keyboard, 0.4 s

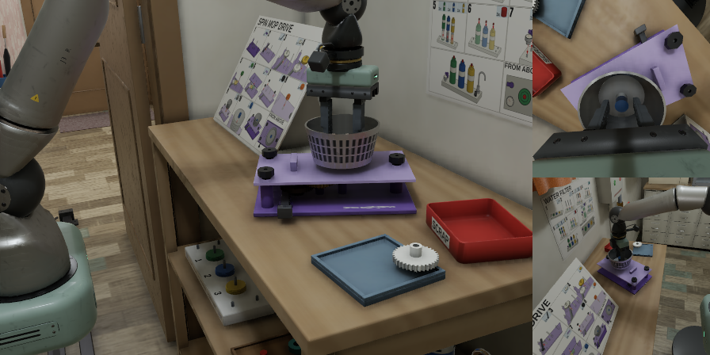R 116 298 965, 0 100 1, -90 0 44, 42. Base. Camera 1214, -2 35 93, 100 5 0

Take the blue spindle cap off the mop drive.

> f4
